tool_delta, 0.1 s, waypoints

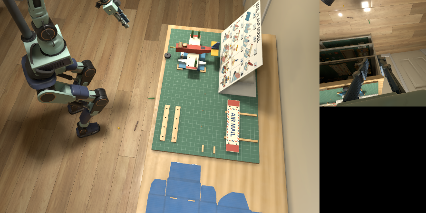R -214 1267 1306, 46 89 1, -3 0 100, 32. Base. Camera 2176, -1 87 50, 100 1 0

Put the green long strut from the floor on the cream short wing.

R509501517499500501500 B500501500
